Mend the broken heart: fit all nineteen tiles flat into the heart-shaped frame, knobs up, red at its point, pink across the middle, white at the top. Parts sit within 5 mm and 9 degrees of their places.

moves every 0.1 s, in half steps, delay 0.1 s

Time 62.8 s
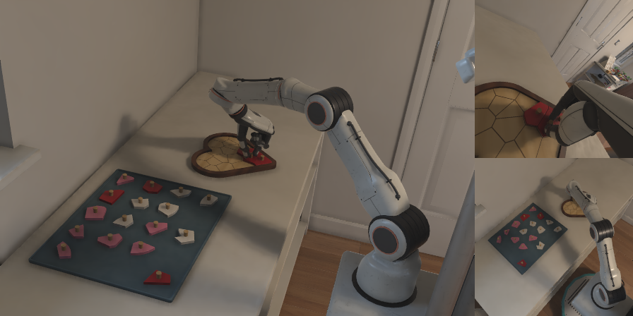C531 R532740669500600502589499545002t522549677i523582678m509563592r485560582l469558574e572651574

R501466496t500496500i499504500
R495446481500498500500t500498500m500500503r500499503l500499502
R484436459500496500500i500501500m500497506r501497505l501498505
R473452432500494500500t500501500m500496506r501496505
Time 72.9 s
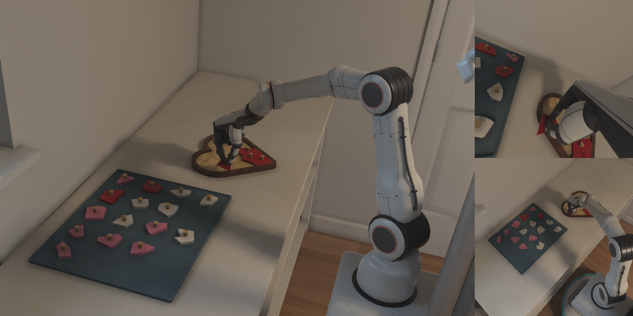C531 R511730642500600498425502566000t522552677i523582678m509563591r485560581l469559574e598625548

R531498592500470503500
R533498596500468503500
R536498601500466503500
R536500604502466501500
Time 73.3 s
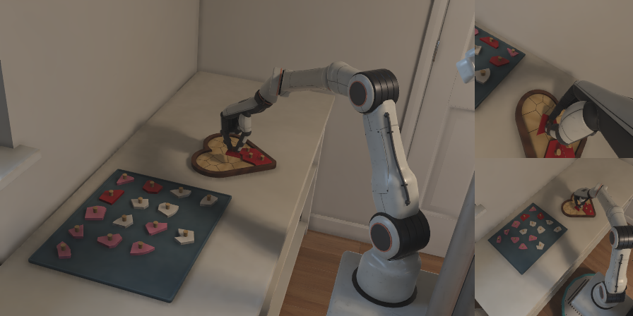C531 R517730662500600497412501547000t522552677i523582678m509563591r485560581l469559574e595632564

R534500597502468501500
R530500586500472503500
R526504575500476503500
R522516564502478501500
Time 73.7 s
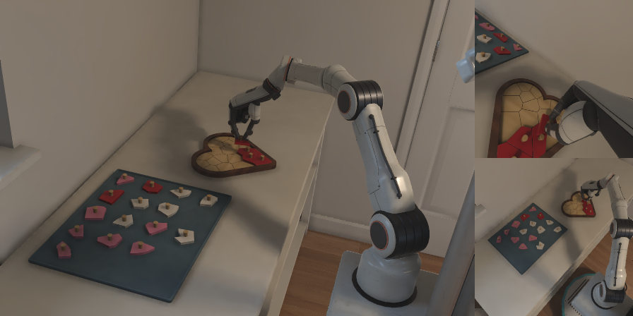C531 R524730683499600497403500525000t522552677i523582678m509563591r485560581l469559574e594648584

R516526547502484501500
R510528526502492501500
R502524507
hold
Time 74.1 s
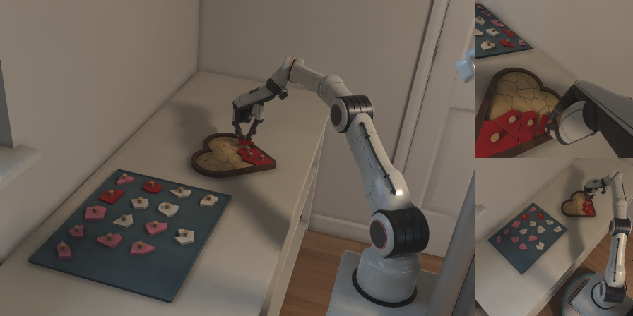C531 R527736692499600497401499515000t522552677i523582678m509563591r485560581l469559574e594664597

R501500498
hold
R503498497501500498500
hold
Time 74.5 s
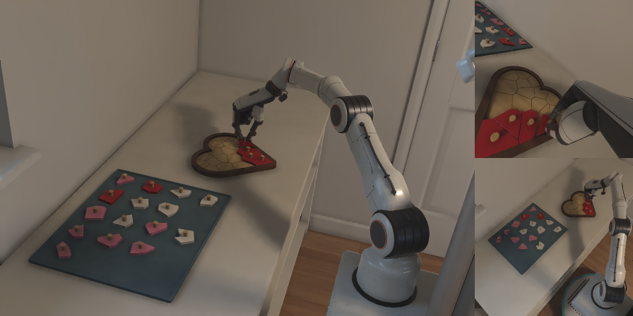C531 R527737692499600497401499515000t522552677i523582678m509563591r485560581l469559574e594664597

hold
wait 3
R498496496
R499496494
hold
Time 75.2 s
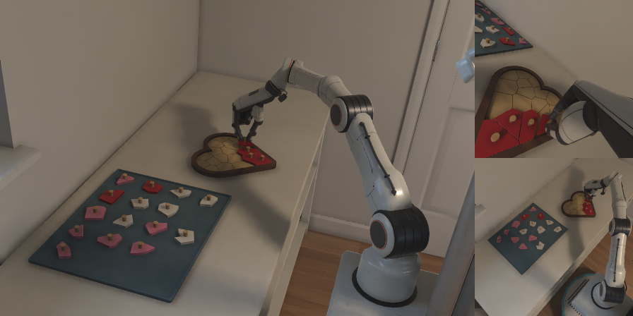C531 R527737692499600497401500515000t522552677i523582678m509563591r485560581l469559574e593664596

hold
hold
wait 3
R501500498499496502500
R501502498500494503500
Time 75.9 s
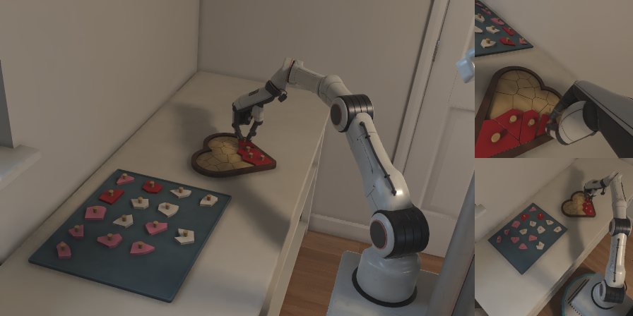C531 R527737692499600498401500515000t522552677i523582678m509563591r485560581l469559574e593663596

R503506500
R501504498500498500500
R501508498
R503510497
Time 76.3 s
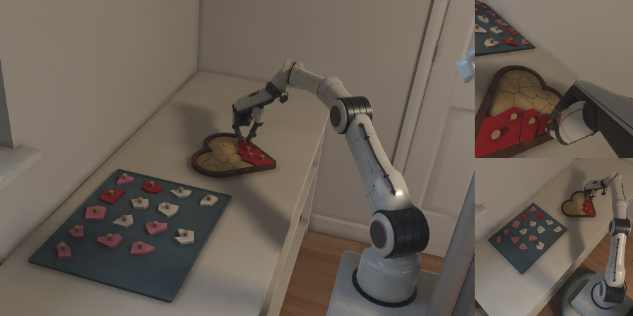C531 R527739692499600497401499512000t522552677i523582678m509563591r485560581l469559574e593665597

R504508495
R507502495
R509500495
R509500495
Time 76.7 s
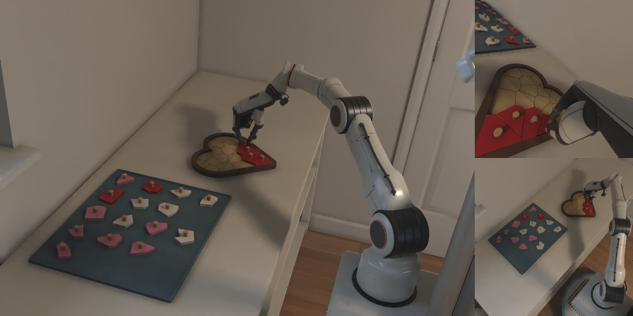C531 R528741692499600497401499511000t522552677i523582678m509563591r485560581l469559574e594665597

hold
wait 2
R500498497t500504499i500496499
R498496499t500501500i500499500
Rt500499500i500501500
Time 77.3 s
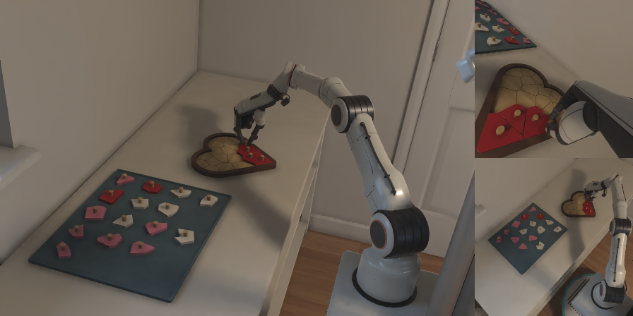C531 R528741691499600497401499512000t522552677i522583678m509563591r485560581l469559574e594664597

R500494497t500498500i500502500
R500482497t500498500i500502500
R498464496t500497500i499503500
R485444483503504500500m500500502r500499502l500499502
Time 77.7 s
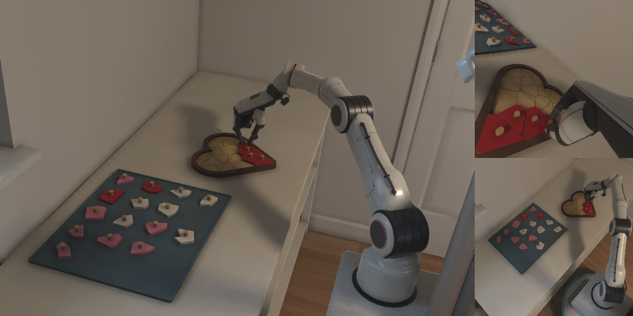C531 R528740691499600497401499512003t522550677i522585679m509563591r485560581l469559574e594664597

R467436468501508498500i500501500m500500503l501497504
R442450448500512500500m499499510r500498509l501497505
R424478435500516500500l501498505
R417494428501518498500m500501506r500499506l501498504
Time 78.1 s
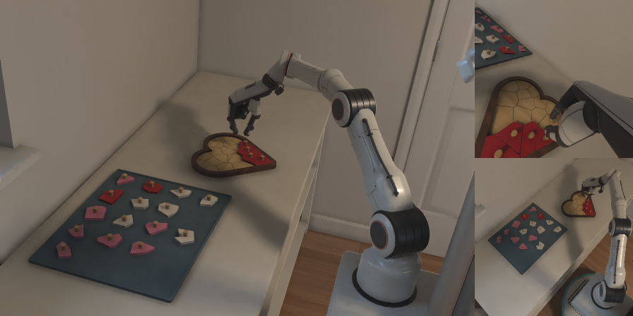C531 R521728685499600498401499517006t522547677i522587679m509562596r486558585l469556578e592655590

R416496426501518498500m500500503r500500503l501500502
R417496425502518501500m500500503r500500503l501500503
R420498427502518501500
R419496429503518500500m500500502
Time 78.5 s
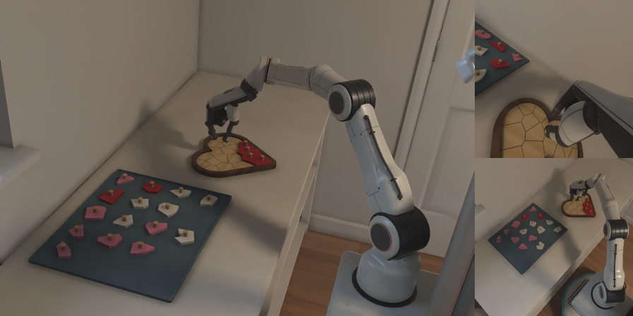C531 R502728670499600498405500531005t522547677i522587679m509562603r486557592l470555582e587645578

R417496428501516498500r500500501l500501501
R417496428500516500500m500500501
R419498429502518501500
R419498429502518501500
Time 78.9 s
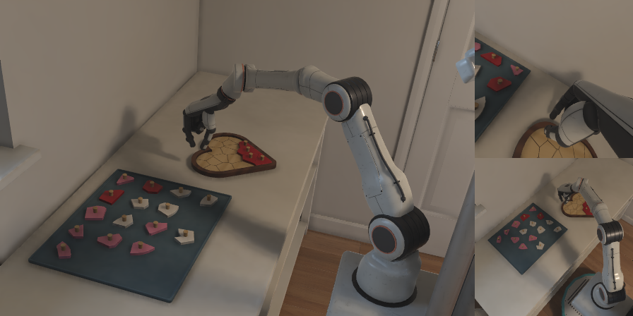C531 R484728654500600498410501543005t522547677i522586679m509562605r486557594l470555584e581641568

R418496426502518501500
R417496428502518501500
R417496428500518500500
R417498428500518500500
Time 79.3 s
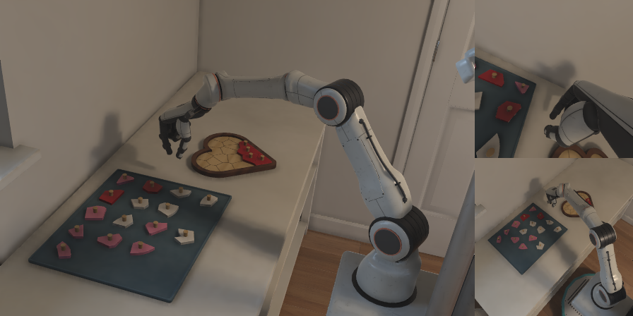C531 R465728638499600499417500556005t522547677i522586679m509562605r486557594l469556584e574640560

R417500428502518501500
R417500428502518501500
R417498428501518498500
R417498428501518498500
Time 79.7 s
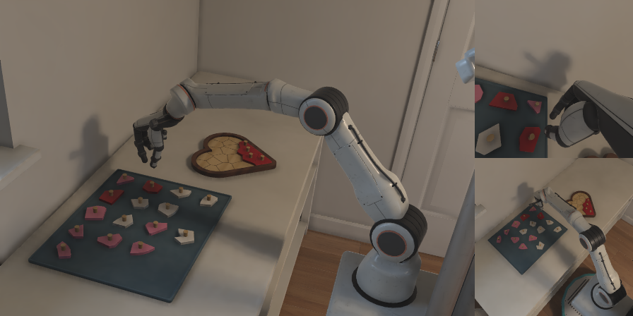C531 R447728623499600499425500567005t522547677i522586679m509562605r486557594l469556584e564645554

R420500430502518501500
R431504439502516501500
R442510451500512500500
R464516468500506500500
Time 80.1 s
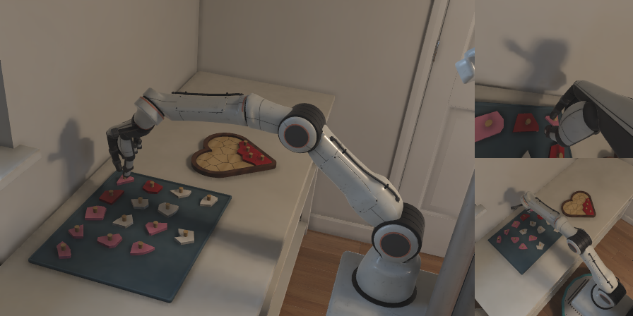C531 R430728608500600500435500576005t522547677i522586679m509562605r486557594l469556584e551655549

R484518485500502503500
R495510496
hold
R503498500500500500500
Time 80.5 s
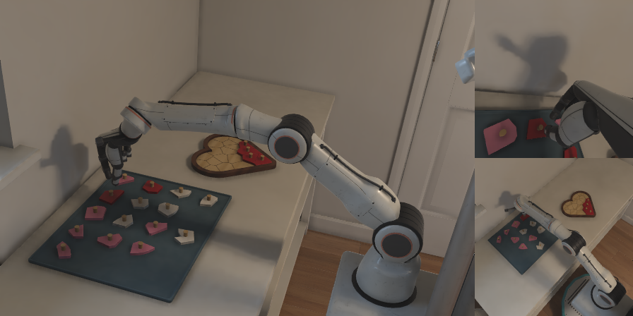C531 R424732603500600500438499578005t522547677i522586679m509562605r486557594l470556584e547660547

hold
R503498500
hold
hold
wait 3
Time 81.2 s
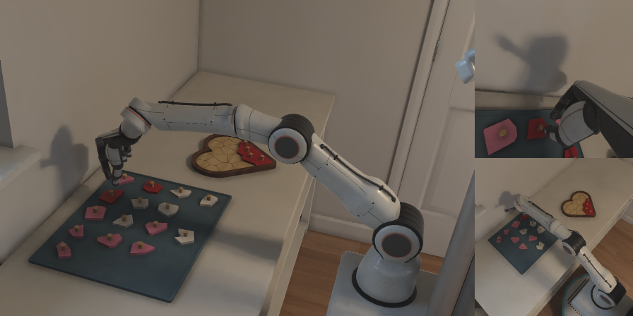C531 R424732603500600500438499578005t522547677i522586679m509562605r486557594l470556584e547660547

R503498503
hold
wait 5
R502504491
R500512484
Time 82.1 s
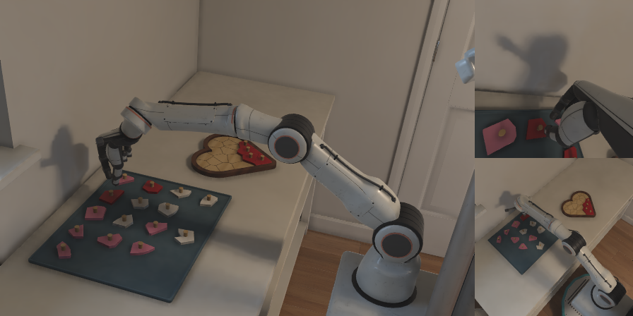C531 R424732604500600500438499578005t522547677i522586679m509562605r486557594l470556584e547660547

R498520483498500499500
R500526487
R501528493
R501526498
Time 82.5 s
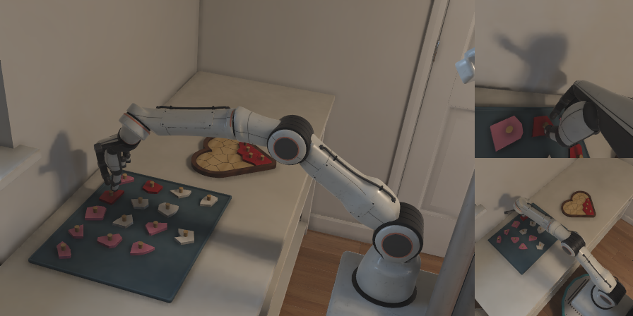C531 R424736600500600500438500578005t522547677i522586679m509562605r486557594l469556584e546661546

R503522500
R503516500
R502506501
Ri500499500
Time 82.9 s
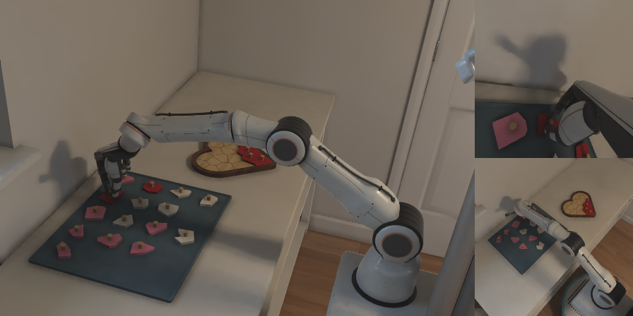C531 R424741600500600500438500578005t522547677i522586679m509562605r486557594l469556584e546661546

R503502500
Rt500504500i500497500
Rt500506500i500494500
Rt499506500i500493500
Rt499502499i500497499
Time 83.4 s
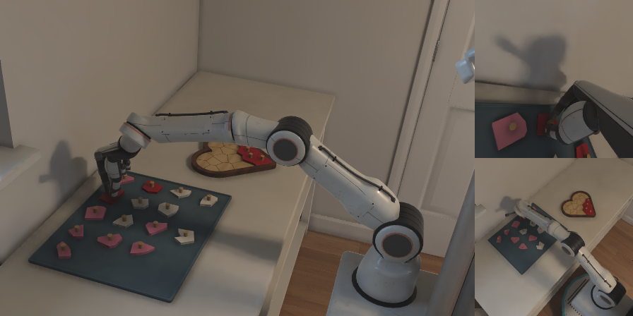C531 R424741600500600500438500578001t522550677i522584679m509562605r486557594l469556584e546661546

Rt500505498i501494498m500500499r500500499l501500499
Rt501508497i501492497m500499495r500500496l501501496
hold
R503494500m500500495r500500496l501501496
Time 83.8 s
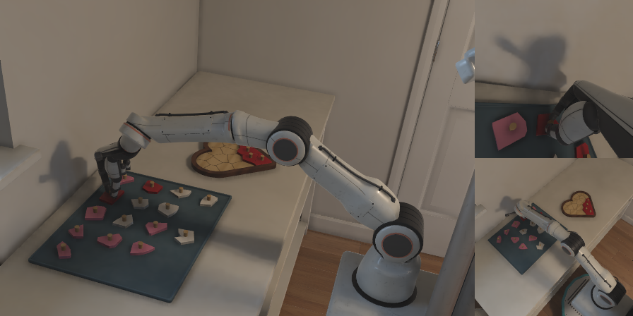C531 R424742600500600500438500578000t521551677i522582679m509562602r486557591l470556582e546661546

R503482500i501493498m500500495r500500496l501501497
R503462500r500500496l500501497
R503448500m500500496r500501496l500501497
R502452501m500500496r500501496l500501497
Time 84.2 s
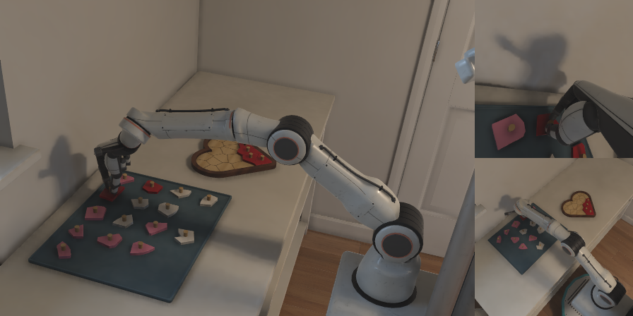C531 R424738600500600500438500578000t521551677i522582679m509562597r486557587l470557578e546661546

R503468500
R503482500m500501497r500501497l500501498
hold
R500498500r499502498
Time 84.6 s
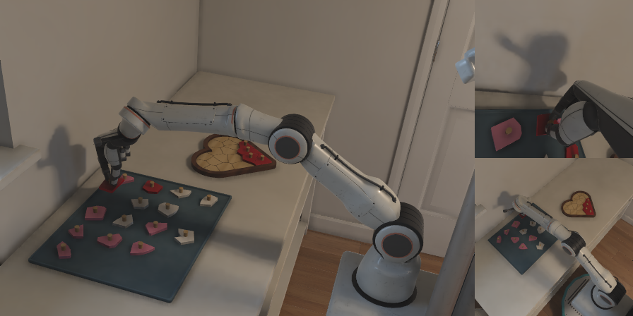C531 R424731600500600500438500578000t521551677i522582679m509563593r486559583l469559574e547660546

hold
hold
R517498508502504501500
R533498516502508501500
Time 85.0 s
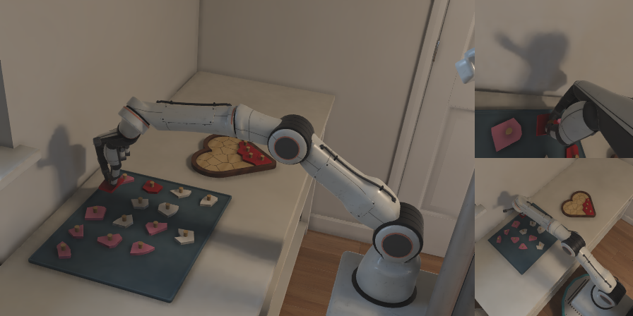C531 R424731600500600500438500579000t521551677i522582679m509563592r485560581l469559574e547660546

R556496530499512502500
R577496542500516500500
R591496550500520500500
R595498551500522500500
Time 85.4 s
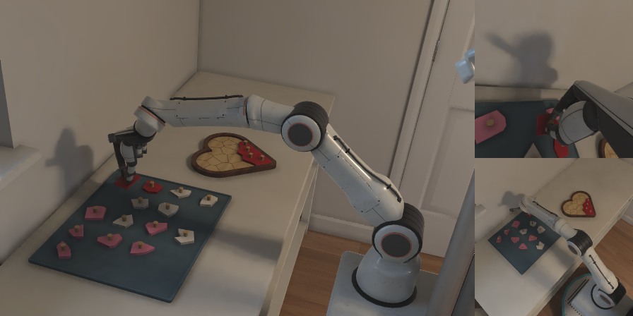C531 R437730608499600500447499585000t521551677i522582679m509563592r485560581l469559574e554651546

R596498552501522498500
R598498554501522498500
R595498554501522498500
R598498554501524498500
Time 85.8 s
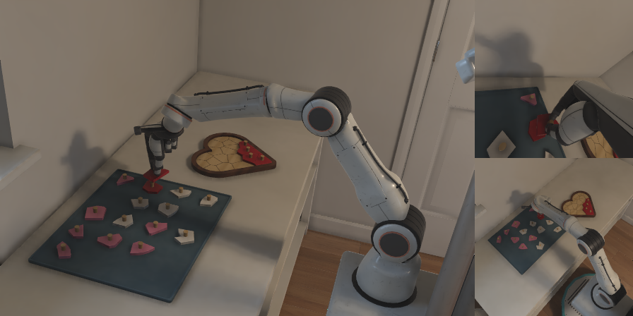C531 R458730619498600501461499592000t521551677i522582679m509563592r485560581l469559574e566640547

R596498552501524498500
R596498552501522498500
R595498554500522497500
R595498554500522497500
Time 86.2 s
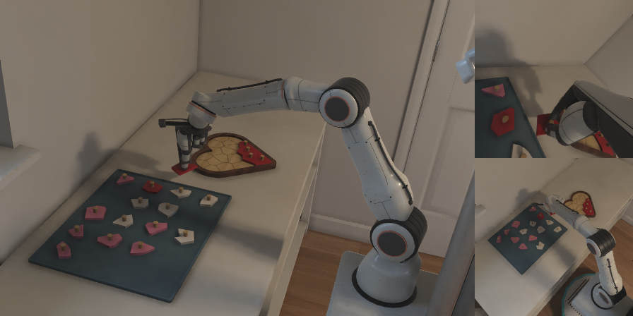C531 R479730631498600501478498598000t521551677i522582679m509563592r485560581l469559574e575634548

R596498552500522500500
R595498551500522500500
R596498552501522498500
R595498554501522498500
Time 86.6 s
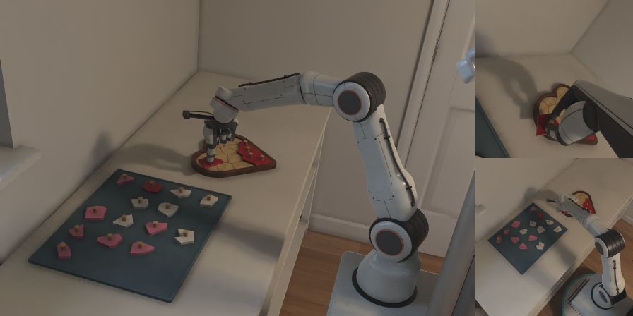C531 R499730643497600501495499600000t521551677i522582679m509563592r485560581l469559574e584630550

R592500552501522498500
R589502549501522498500
R574514539501518498500
R553524527501512498500
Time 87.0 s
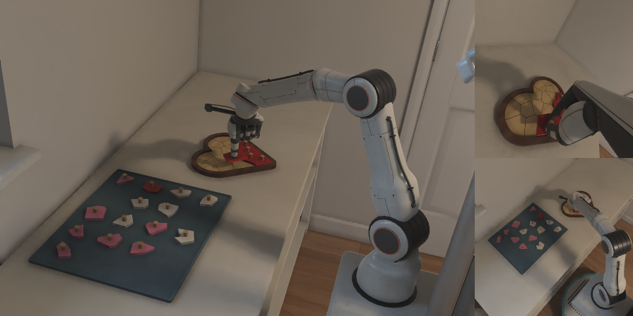C531 R519731655497600502511498599000t521551677i522582679m509563592r485560581l469559574e590629551

R528530513500506497500
R509526505
R500514500
R500502497
